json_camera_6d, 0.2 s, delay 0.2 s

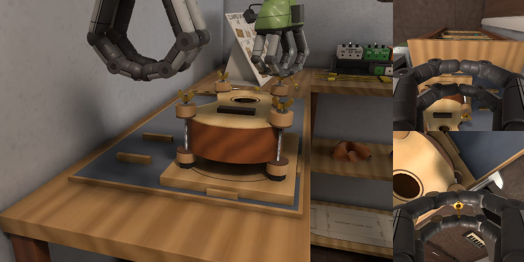R 170 -109 692, 11 94 32, 79 -27 55, 0, tips 18 -7 130, 18 7 130, -18 7 130, -18 -7 130. L -48 -55 364, 1 94 34, -95 -10 29, 0, tips 18 7 130, 18 -6 130, -18 -6 130, -18 7 130. Base. Camera 293, 0 -94 -34
{"right": {"position": [0.170, -0.109, 0.692], "rotation": [-0.607, -0.189, 0.772, 0.788, -0.274, 0.552], "gripper": 0.000, "thumb": [0.018, -0.007, 0.130], "index": [0.018, 0.007, 0.130], "middle": [-0.018, 0.007, 0.130], "ring": [-0.018, -0.007, 0.130]}, "left": {"position": [-0.048, -0.055, 0.364], "rotation": [-0.304, 0.326, -0.895, -0.953, -0.097, 0.288], "gripper": 0.000, "thumb": [0.018, 0.007, 0.130], "index": [0.018, -0.006, 0.130], "middle": [-0.018, -0.006, 0.130], "ring": [-0.018, 0.007, 0.130]}, "base": [0.000, 0.000, 0.000]}

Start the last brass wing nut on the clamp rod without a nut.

{"right": {"position": [0.170, -0.103, 0.695], "rotation": [-0.607, -0.195, 0.770, 0.788, -0.270, 0.553], "gripper": 0.000, "thumb": [0.018, -0.004, 0.128], "index": [0.018, 0.004, 0.128], "middle": [-0.018, 0.004, 0.128], "ring": [-0.018, -0.001, 0.126]}, "left": {"position": [-0.048, -0.055, 0.364], "rotation": [-0.304, 0.325, -0.896, -0.953, -0.097, 0.288], "gripper": 0.000, "thumb": [0.018, 0.006, 0.129], "index": [0.018, -0.004, 0.129], "middle": [-0.018, -0.004, 0.129], "ring": [-0.018, 0.006, 0.129]}, "base": [0.000, 0.000, 0.000]}
